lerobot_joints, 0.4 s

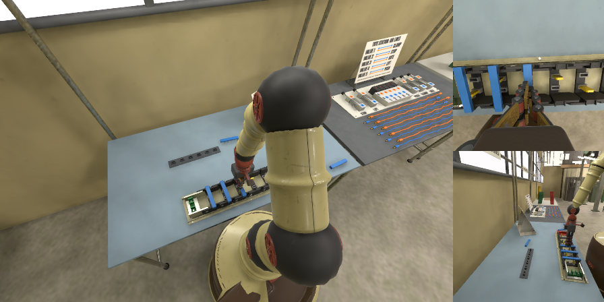R joints 27 -9 47 121 0 21 -13, 316 -146 901, 0 0 -100, -25 -97 0, 0. Torso joints 250. Base. Camera 29 148 1732, 48 -35 -81, -59 -81 0
{"j1.pos": 27.3, "j2.pos": -8.8, "j3.pos": 47.5, "j4.pos": 120.8, "j5.pos": 0.3, "j6.pos": 20.7, "j7.pos": -13.0, "grip.pos": 0, "t1.pos": 249.8, "forward.pos": 0.0, "left.pos": 0.0, "turn_left.pos": 0.0}

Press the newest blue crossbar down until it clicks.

{"j1.pos": 27.3, "j2.pos": -9.1, "j3.pos": 47.4, "j4.pos": 121.0, "j5.pos": 0.5, "j6.pos": 20.7, "j7.pos": -13.2, "grip.pos": 0, "t1.pos": 249.2, "forward.pos": 0.2, "left.pos": 0.0, "turn_left.pos": 0.0}
